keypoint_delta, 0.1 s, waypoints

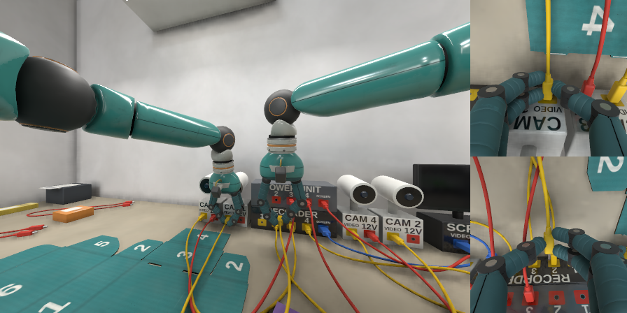R 101 135 352, 3 99 15, -97 -1 24, 6, tips 0 -11 145, 12 12 146, -12 12 146. L -25 185 463, 5 98 19, -96 0 27, 5, tips 0 10 144, 12 -11 146, -12 -12 146. Base. Head 7 0. Camera 1063, 0 0 100, 100 0 0

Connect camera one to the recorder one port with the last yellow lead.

R501500501493501502505501499t500520490i500483492m500484493 L501500509506499500496499503t500472483i500523488m500523489 B500500500 E500497
